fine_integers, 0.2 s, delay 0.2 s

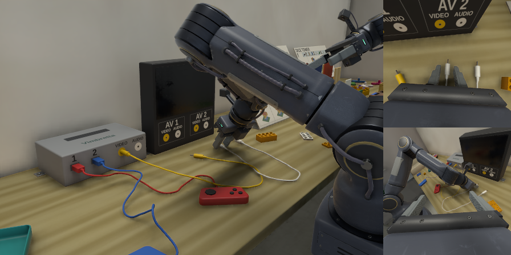R 343 -100 270, 29 86 -42, 85 -44 -30, 110. L 555 53 17, 59 -5 -81, -9 -100 0, 31. Camera -126 736 365, 74 -61 -29, -63 -77 1
34275,-9990,26994,-19372,-9396,-9664,11000,55538,5250,1654,29576,-1298,9671,3140

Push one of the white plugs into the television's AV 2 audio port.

34257,-9978,26998,-19369,-9401,-9676,11000,55508,5285,1667,29582,-1289,9653,40
